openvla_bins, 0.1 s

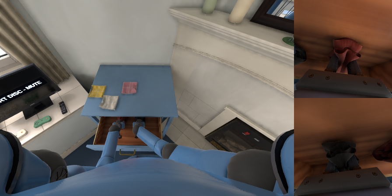R -69 224 1005, 0 -2 100, -100 0 0, 30. L -235 227 1004, 0 -2 100, -100 0 0, 30. Base. Head 0 56. Camera 987, 0 -56 -83

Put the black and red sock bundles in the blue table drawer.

128 128 128 128 128 128 121 128 128 127 128 128 128 123 128 128 128 128 128
